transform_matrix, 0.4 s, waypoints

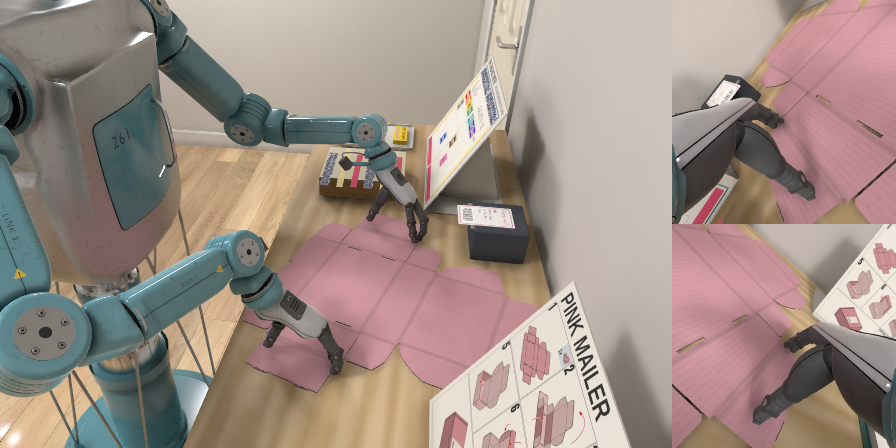R 441 -162 820, -8 8 -99, 98 -16 -9, 96, tips 15 -12 123, 21 106 124, 5 109 125. L 567 236 820, -11 -2 -99, -90 43 9, 96, tips 15 12 123, 21 -106 124, 4 -109 124. Base. Camera 588 -763 1489, -12 82 -56, 99 15 1
right matrix: 0.165 0.983 -0.077 0.441 0.984 -0.158 0.084 -0.162 0.071 -0.090 -0.993 0.820; gripper: 0.096; thumb: 0.015 -0.012 0.123; index: 0.021 0.106 0.124; middle: 0.005 0.109 0.125
left matrix: -0.424 -0.899 -0.109 0.567 -0.903 0.428 -0.023 0.236 0.067 0.089 -0.994 0.820; gripper: 0.096; thumb: 0.015 0.012 0.123; index: 0.021 -0.106 0.124; middle: 0.004 -0.109 0.124
base: 0.000 0.000 0.000

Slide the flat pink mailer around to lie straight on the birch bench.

right matrix: 0.058 0.993 -0.102 0.423 0.996 -0.050 0.077 -0.182 0.071 -0.106 -0.992 0.818; middle: 0.004 0.103 0.127
left matrix: -0.322 -0.939 -0.121 0.505 -0.944 0.328 -0.033 0.227 0.071 0.104 -0.992 0.817; middle: 0.005 -0.103 0.126
